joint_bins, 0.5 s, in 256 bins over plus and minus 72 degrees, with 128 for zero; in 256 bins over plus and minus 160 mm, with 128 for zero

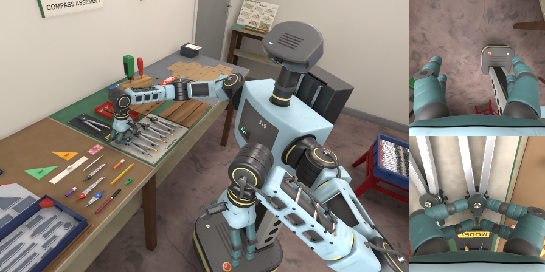R joints 51 50 -44 85 65 -101 -18, 521 -346 1, 0 0 -100, 76 65 0, 20, tips 19 -17 109, 19 19 109, -19 12 106, -19 -12 106. L joints 91 72 -62 121 106 -115 142, 369 290 208, 1 0 -100, 0 -100 0, 112, tips 19 66 131, 19 -66 131, -19 -66 131, -19 66 131. Torso joints 597. Base. Camera 597 520 731, -37 -69 -62, -91 39 11

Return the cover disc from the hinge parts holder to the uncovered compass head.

128 128 128 128 128 128 128 12 128 128 128 128 128 128 128 128 128 128 128 128 128 128 128 128 128 128 128 255 128 128 128 128 128 128 128 128 128 128 128 128 128 128 128 128
